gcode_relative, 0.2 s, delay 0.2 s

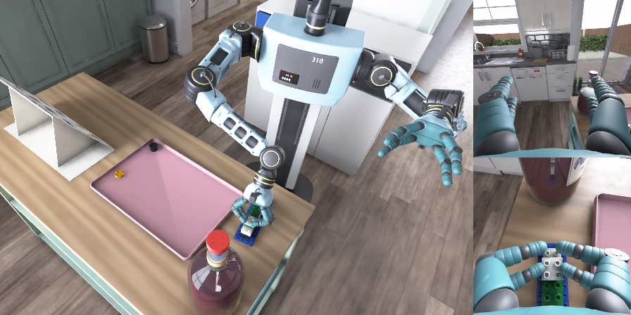R 589 -20 847, 61 -7 -79, -11 -99 0, 9, tips 19 -14 107, 19 12 107, -19 18 110, -19 -18 110. L 528 292 1214, 95 -30 -7, -31 -95 -6, 112, tips 19 66 131, 19 -66 131, -19 -66 131, -19 66 131. Base. Camera 1054 50 1660, -65 -17 -74, -32 94 6

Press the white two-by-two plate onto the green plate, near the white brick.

T1 G91 G1 X1.1 Y1.1 Z-6.1 A0.0 B0.0 C0.0 S9.3
T2 G91 G1 X-0.3 Y0.1 Z0.1
